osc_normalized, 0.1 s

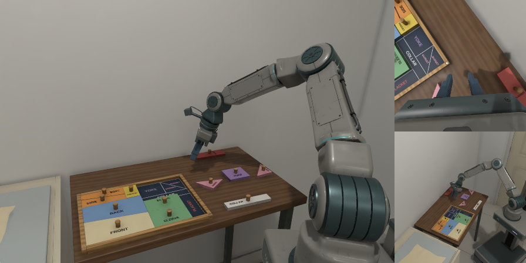R 350 -523 84, 38 -3 -93, -9 -100 0, 36. Base. Camera 340 449 554, 0 -93 -36, -100 -1 2

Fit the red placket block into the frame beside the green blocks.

[-0.066, -0.157, 0.001, 0.000, -0.005, -0.149, 0.35, 0.000, 0.000, 0.000]
